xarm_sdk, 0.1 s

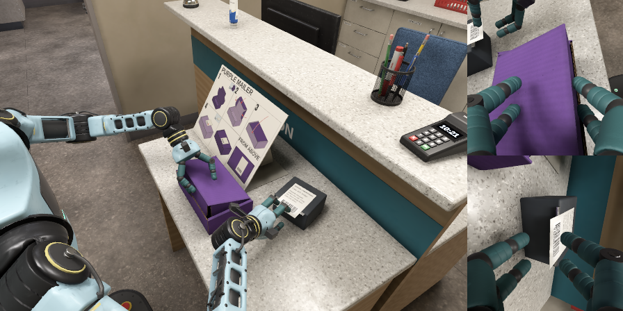R 582 -231 81, 87 12 -47, 47 6 88, 34, tips 18 -25 131, 19 25 131, -19 25 131, -19 -25 131. L 477 -15 108, 4 -73 -69, -96 17 -24, 55, tips 19 37 131, 19 -34 131, -19 -38 131, -19 47 131. Base. Camera 153 -554 746, 48 59 -65, 77 -64 0
right.set_servo_cartesian([581.9, -231.5, 80.5, 118.1, -0.1, 97.8])
right.set_gripper_position(255)
right.move_thumb(18.3, -25.1, 131.0)
right.move_index(18.6, 24.7, 131.0)
right.move_middle(-18.6, 24.7, 131.4)
right.move_ring(-18.6, -25.3, 131.5)
left.set_servo_cartesian([477.4, -15.4, 108.0, -160.9, -43.3, -113.7])
left.set_gripper_position(417)
left.move_thumb(18.7, 37.1, 131.3)
left.move_index(18.6, -33.9, 130.7)
left.move_middle(-18.6, -38.2, 130.8)
left.move_ring(-18.6, 46.8, 131.2)
base.move(0.0, 0.0, 0.0)

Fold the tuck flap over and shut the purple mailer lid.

right.set_servo_cartesian([582.2, -232.0, 80.0, 118.2, -0.1, 97.8])
right.set_gripper_position(259)
right.move_thumb(18.3, -25.7, 130.8)
right.move_ring(-18.6, -25.6, 130.8)
left.set_servo_cartesian([478.4, -15.0, 105.0, -160.1, -43.0, -114.2])
left.set_gripper_position(233)
left.move_thumb(18.8, 27.4, 129.9)
left.move_index(18.6, -20.5, 128.2)
left.move_middle(-18.6, -19.2, 127.8)
left.move_ring(-18.6, 28.0, 130.2)
base.move(0.0, -0.1, 0.0)
